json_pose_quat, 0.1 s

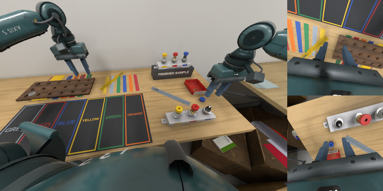R 462 -185 109, -2 3 -100, -40 92 3, 40. L 417 404 142, 1 -1 -100, -42 91 -1, 43. Base. Head 15 45. Camera 108 21 384, 68 18 -71, 26 -97 0
{"right": {"position": [0.462, -0.185, 0.109], "rotation": [0.006, 0.204, -0.979, -0.015], "gripper": 0.040}, "left": {"position": [0.417, 0.404, 0.142], "rotation": [0.002, -0.217, 0.976, -0.005], "gripper": 0.043}, "base": [0.000, 0.000, 0.000], "head": [0.261, 0.785]}

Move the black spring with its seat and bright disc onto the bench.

{"right": {"position": [0.428, -0.181, 0.103], "rotation": [0.012, 0.204, -0.978, -0.027]}}
